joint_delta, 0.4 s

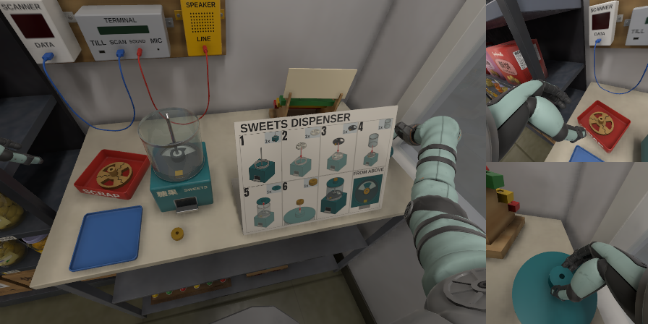R joints 32 46 46 47 61 -75 18, 510 -677 54, 31 34 -89, 73 -68 -1, 32, tips 12 16 104, 17 61 105, 4 61 105. L joints 54 73 -29 132 84 -111 154, 500 237 279, 40 -40 -82, -70 -71 1, 46, tips 13 -10 105, 18 -68 105, 3 -69 105. Torso joints 245. Base. Head -19 42. Camera 137 -29 568, 61 -24 -75, -32 -95 4

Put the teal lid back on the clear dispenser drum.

R529557501583561324615485t502520495i500488497m499494498 L499500500500500500500501t500500500i500500500m500500500 B500500500 E501500
